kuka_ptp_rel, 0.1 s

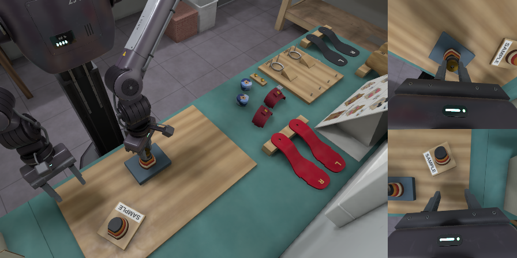R joints 133 55 -147 131 -50 -13 -30, 437 -235 142, 36 3 -93, 9 -100 0, 60. L joints 115 3 -129 98 -50 20 33, 447 -2 106, 0 0 -100, 50 -87 0, 27. Torso joints 785. Base. Camera 852 -157 796, -44 39 -81, 64 77 2

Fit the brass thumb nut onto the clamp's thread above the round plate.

R: PTP_REL {A1 0.07, A2 -0.03, A3 0.05, A4 0.04, A5 -0.08, A6 0.07, A7 0.08}
L: PTP_REL {A1 0.13, A2 0.08, A3 -0.07, A4 0.12, A5 0.11, A6 0.06, A7 -12.31}
L: GRIP(18.0)
